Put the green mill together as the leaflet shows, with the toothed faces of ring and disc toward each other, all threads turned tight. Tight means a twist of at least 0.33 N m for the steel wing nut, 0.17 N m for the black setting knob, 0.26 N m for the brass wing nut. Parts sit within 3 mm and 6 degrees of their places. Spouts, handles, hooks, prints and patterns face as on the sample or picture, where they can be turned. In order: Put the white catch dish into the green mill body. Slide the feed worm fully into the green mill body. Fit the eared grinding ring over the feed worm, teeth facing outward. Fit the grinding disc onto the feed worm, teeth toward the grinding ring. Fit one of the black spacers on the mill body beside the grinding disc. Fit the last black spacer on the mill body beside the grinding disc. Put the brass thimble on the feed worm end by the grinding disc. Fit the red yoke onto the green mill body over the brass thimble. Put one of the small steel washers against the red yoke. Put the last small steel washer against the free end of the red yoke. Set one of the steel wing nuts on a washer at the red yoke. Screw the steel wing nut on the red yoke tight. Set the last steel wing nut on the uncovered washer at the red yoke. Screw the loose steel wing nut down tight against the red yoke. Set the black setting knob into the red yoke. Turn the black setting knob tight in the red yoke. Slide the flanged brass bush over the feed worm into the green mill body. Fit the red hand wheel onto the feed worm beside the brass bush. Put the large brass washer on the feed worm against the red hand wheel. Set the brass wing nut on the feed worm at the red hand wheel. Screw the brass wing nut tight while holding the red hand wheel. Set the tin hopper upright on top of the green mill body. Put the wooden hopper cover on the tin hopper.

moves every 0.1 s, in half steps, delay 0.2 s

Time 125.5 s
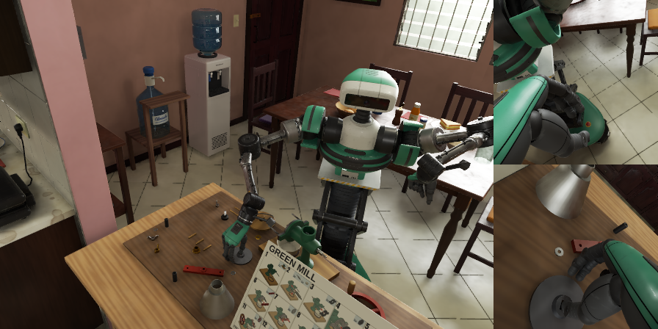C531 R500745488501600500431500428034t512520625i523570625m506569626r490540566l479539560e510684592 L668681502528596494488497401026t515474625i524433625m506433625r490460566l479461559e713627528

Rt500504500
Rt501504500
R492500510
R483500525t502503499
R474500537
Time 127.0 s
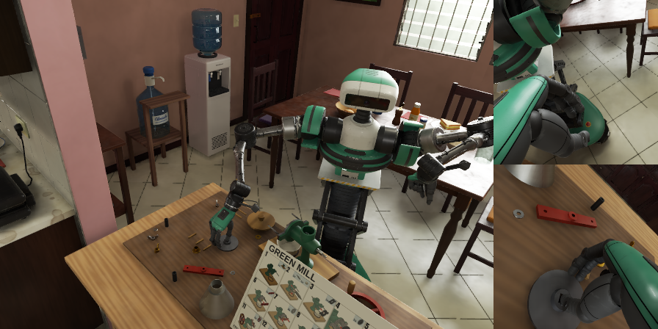C531 R484745509500600499431499428030t517525625i523570625m506569626r490540566l479539560e505680612 L668681502528596494488497401026t515474625i524433625m506433625r490460566l479461559e713627528

R466502548t493497500
R468502546t493498499
R472502541
R481502529
hold
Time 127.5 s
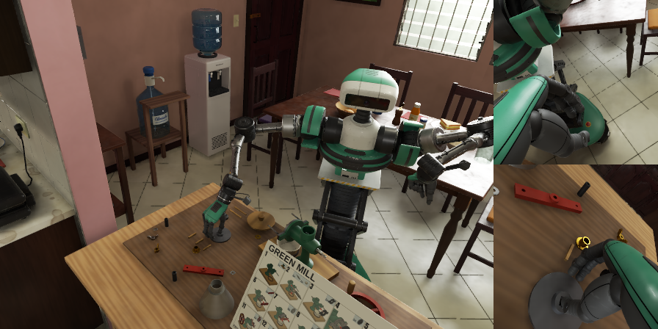C531 R476745520500600500431500428031t514524624i523570625m506569626r490540566l479539560e504677621 L668681502528596494488497401026t515474625i524433625m506433625r490460566l479461559e713627528

hold
hold
Rt497499500
Rt499499500
hold
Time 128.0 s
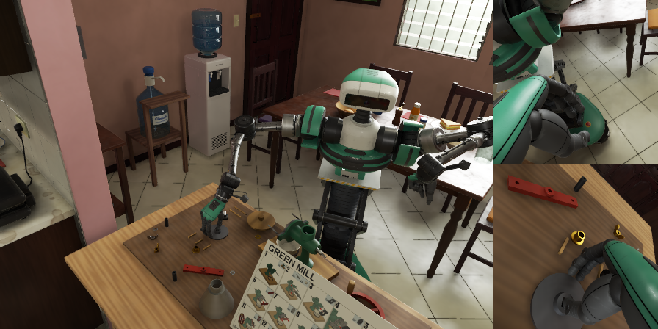C531 R476746521500600500431500428032t511523624i523570625m506569626r490540566l479539560e504676622 L667681502528596494488497401026t515474625i524433625m506433625r490460566l479461559e713627528

Rt501500501
R496500506
R487500519t502500501
R479500531t502500500
R472502541
R468502546t496499500
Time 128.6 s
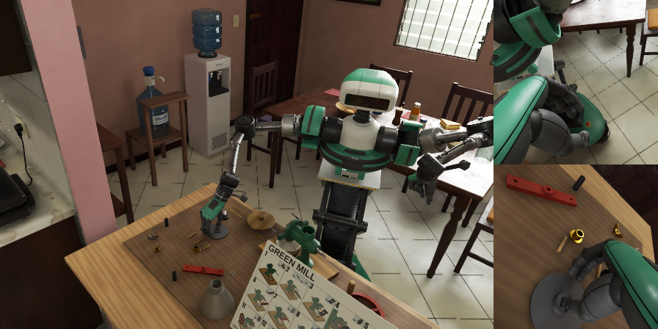C531 R474745524500600500431500428030t518525625i523570625m506569626r490540566l479539560e505675624 L668681502528596494488497401026t515474625i524433625m506433625r490460566l479461559e713627528

R468502548t495498500
R468502548t493498500
R466502548
R466502548t492498500
R466502546t492498499
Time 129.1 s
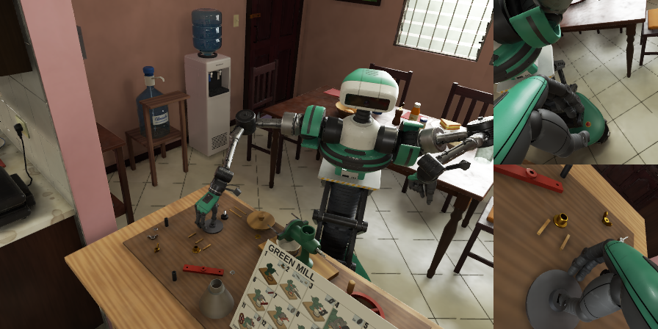C531 R467745534500600500431500428029t519525625i523570625m506569626r490540566l479539560e506671632 L668681502528596494488497401026t515474625i524433625m506433625r490460566l479461559e713627528

R468502546t492497499
R468502548
R468502546
R468500548502498500500t494498500
R470500547
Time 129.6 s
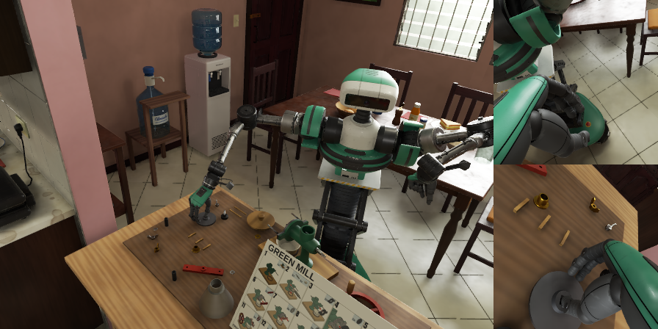C531 R459746545500600500431500428030t515524624i523570625m506569626r490540566l479539560e507668637 L668681502528596494488497401026t515474625i524433625m506433625r490460566l479461559e713627528

R472502545
R480502537
R487502523t496498501
hold
hold
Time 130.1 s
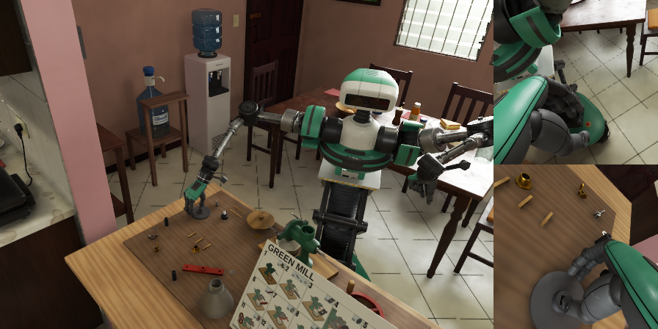C531 R453746554500600500431500428030t514525624i523570625m506569626r490540566l479539560e508665641 L668681502528596494488497401026t515474625i524433625m506433625r490460566l479461559e713627528

R498502506500500500500
hold
Rt496497500
hold
R494502508t496496500
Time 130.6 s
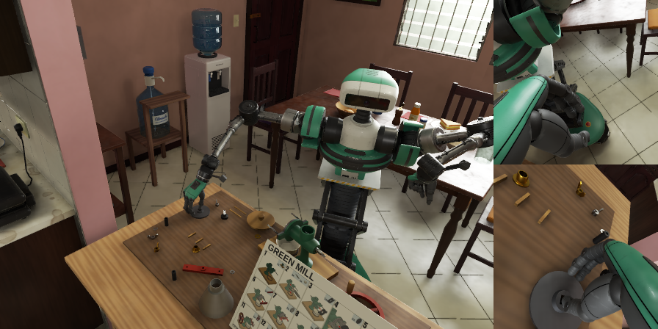C531 R453745555500600500431500428029t514525625i523570625m506569626r490540566l479539560e508665641 L668681502528596494488497401026t515474625i524433625m506433625r490460566l479461559e713627528

R489502519e502502508
R483502529t496496500e505500512
R480502537e505500514
R478502537e507494514
R478502539
R480502537t494496499
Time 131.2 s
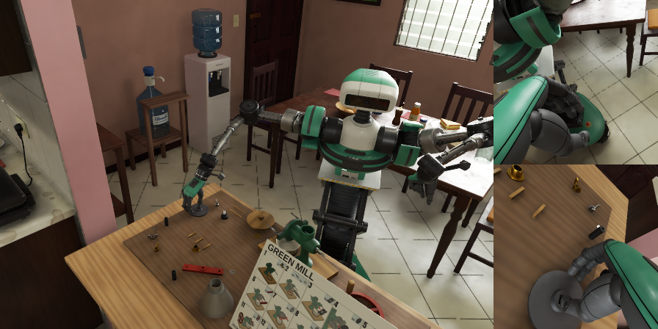C531 R449745560500600500431500428030t516524625i523570625m506569626r490540566l479539560e510665644 L668681502528596494488497401026t515474625i524433625m506433625r490460566l479461559e713627528

R480502537
R480502535
R482502533
R483502529
R485506527t495497501
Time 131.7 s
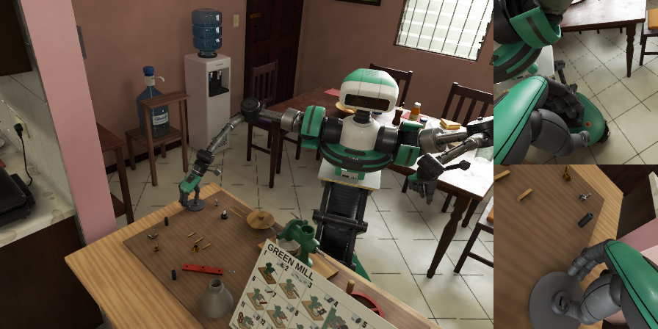C531 R445746568500600500431500428031t515523624i523570625m506569626r490540566l479539560e511663646 L668681502528596494488497401026t515474625i524433625m506433625r490460566l479461559e713627528

R487504523t497498501
R489506523
R491506520t498497501
R495506512
Rt503501500
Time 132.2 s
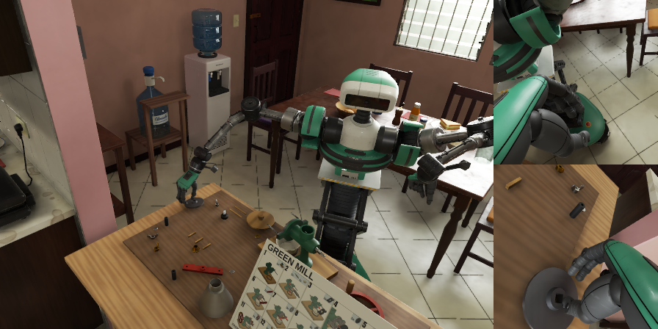C531 R441746574500600500431500428033t511522624i523570625m506569626r490540566l479539560e511663647 L668681502528596494487497401026t515474625i524433625m506433625r490460566l479461559e713627528

Rt504503500
hold
hold
hold
R500500498
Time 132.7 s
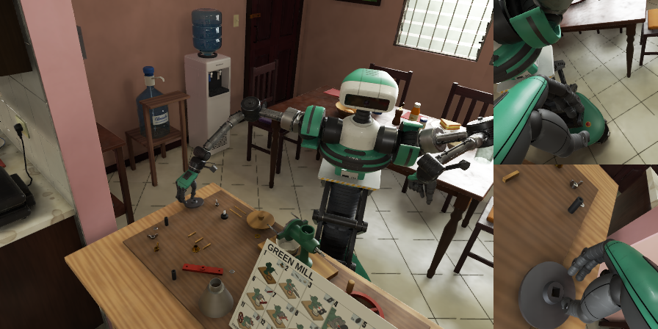C531 R441747575500600500431500428031t515524625i523570625m506569626r490540566l479539560e511663647 L668681502528596494488497401026t515474625i524433625m506433625r490460566l479461559e713627528

hold
hold
R502484500
R502472502t500498499i500502500m500502499
R504476506t500492500i500508500m500508500
R508492508t500487500i500513500m500513500
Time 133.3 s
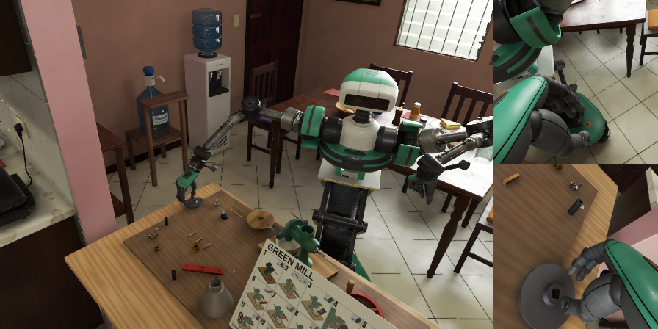C531 R441743575500600500431500428033t515523624i524571625m506571625r490540566l479539560e512662648 L667681502528596494488497401026t515474625i524433625m506433625r490460566l479461559e713627528

R508498508t500483500i500516500m500516500
R506500508t500482500i500517500m500517500
R506500506t500482500i500517500m500518500
R506500508t500482499i500516500m500518500
R506500508i500510499
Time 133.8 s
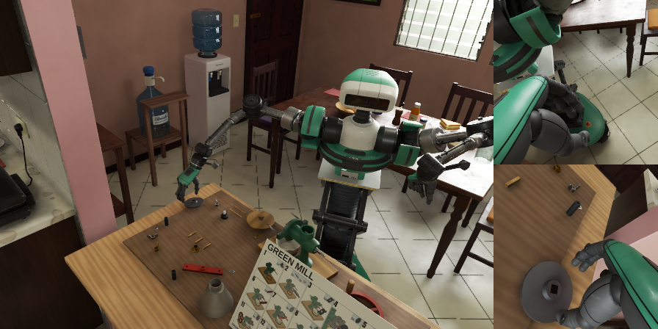C531 R443743576500600500431500428085t515497625i524597626m507597626r490540566l479539560e513661650 L667681502528596494488497401026t515474625i524433625m506433625r490460566l479461559e713627528

R506500508i500506499
R508500508
R506498506
R504498504
hold
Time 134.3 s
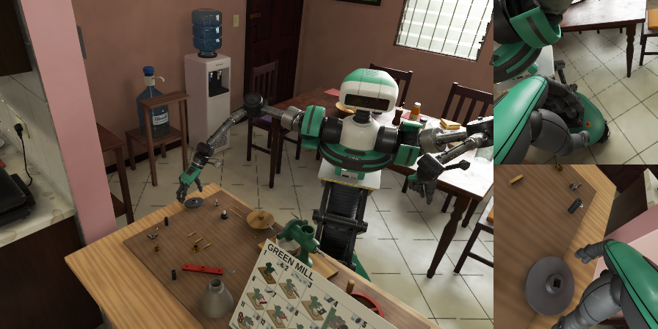C531 R445743578500600500431500428096t515489623i524606624m507605625r490540566l479539560e514660652 L667681502528596494488497401026t515474625i524433625m506433625r490460566l479461559e713627528

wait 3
R500500500
hold
hold
R502502498498504498500
R504504496496510494500
R506508494492516490500
R506510492489522488500
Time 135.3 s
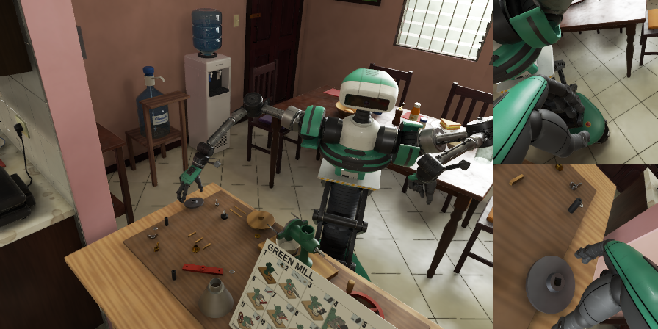C531 R445743578501600499430500429096t515489623i524606624m507605625r490540566l479539560e514659652 L667681502528596494488497401026t515474625i524433625m506433625r490460566l479461559e713627528

R508512490489524488500
R507512488489524488500
R508514490490520490500
R506516494492514492500
R504516498
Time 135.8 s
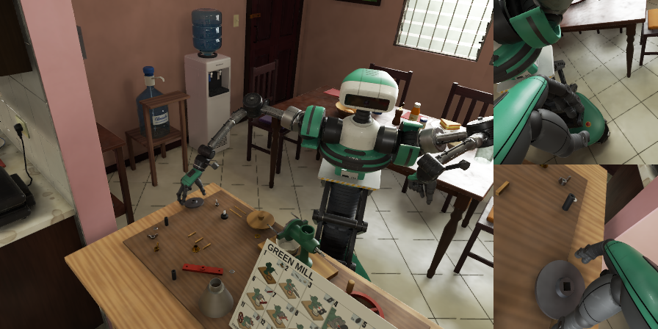C531 R447746575510599489417502444096t515489623i524606624m507605625r490540566l479539560e513660651 L667681502528596494488497401026t515474625i524433625m506433625r490460566l479461559e713627528

R500516500
hold
R500504500
hold
hold
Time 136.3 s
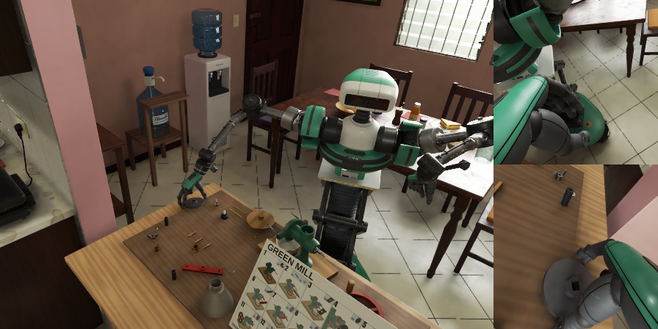C531 R448750574512598486415503447096t515489623i524606624m507605625r490540566l479539560e513661650 L667681502528596494488497401026t515474625i524433625m506433625r490460566l479461559e713627528

Rt500509501i500495501m500495500
hold
Ri500495501m500495500
Rt500503500i500495500m500495500
Rt500501500i500495500m500495500
Ri500496500m500495500
